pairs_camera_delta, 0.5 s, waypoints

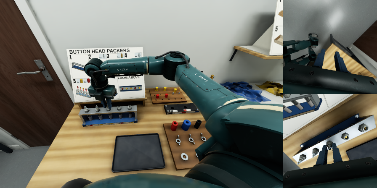R -174 60 529, 2 77 64, 98 10 -15, 16. L -436 198 169, -1 78 63, -50 -55 67, 29. Base. Head -30 39. Camera 498, 0 -78 -63

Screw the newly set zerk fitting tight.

R: position x=+0 y=+0 z=+0 rotation rx=-1.2 ry=-40.5 rz=-34.1 grip=-10 | L: position x=+0 y=+0 z=+0 | base forward=+0 left=+0 turn_left=+0.0
